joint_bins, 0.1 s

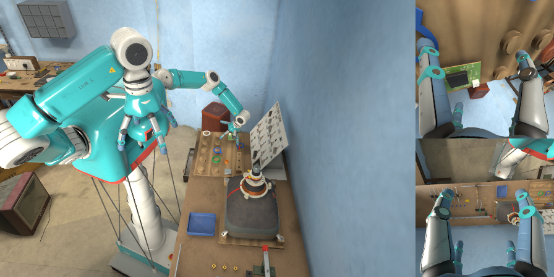R joints 133 68 -86 87 133 -113 -7, 365 -245 1418, 0 0 -100, 48 88 1, 126, tips 0 -73 123, 72 0 123, 0 72 123, -72 0 123. L joints 37 69 -79 66 -98 74 -107, 277 614 778, -46 21 -86, -42 -91 1, 126, tips 0 72 123, 95 0 109, 0 -73 123, -93 0 111. Torso joints 537. Base. Camera 706 -630 1806, -33 70 -63, 91 42 -1

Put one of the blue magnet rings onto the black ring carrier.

128 128 128 128 128 128 128 255 128 128 128 128 128 128 128 128 128 128 128 128 126 131 128 134 127 127 132 255 128 128 128 128 128 128 128 128 128 128 128 128 128 128 128 128
